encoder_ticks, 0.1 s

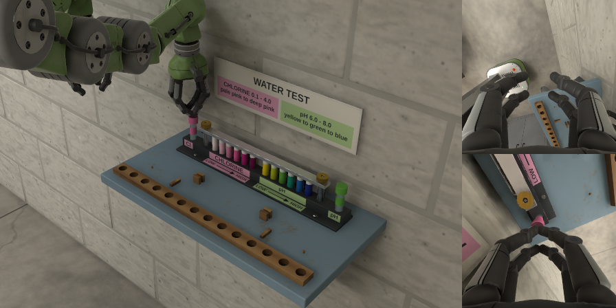R joints -23 57 2 32 144 110 13, 641 45 104, 1 0 -100, -90 43 -1, 0, tips 19 -6 147, 18 5 146, -18 6 146, -18 -5 146. L joints 6 -19 86 42 126 140 -80, 492 244 156, 0 0 -100, 94 -34 0, 34, tips 19 25 147, 18 -25 147, -18 -25 147, -18 25 147. Torso joints 798. Base. Camera -230 -861 770, 63 56 -54, 66 -75 1
1782,2698,2068,2413,3687,3302,2195,0,19,-6,147,18,5,146,-18,6,146,-18,-5,146,2120,1831,3028,2523,3483,3640,1137,34,19,25,147,18,-25,147,-18,-25,147,-18,25,147,798,0,0,2048

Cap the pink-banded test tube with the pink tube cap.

1784,2729,2021,2377,3723,3237,2224,0,18,26,125,18,-38,113,-18,-35,114,-18,36,114,2120,1844,3021,2515,3484,3639,1138,34,19,25,147,18,-25,147,-18,-24,147,-18,25,147,797,0,0,2048
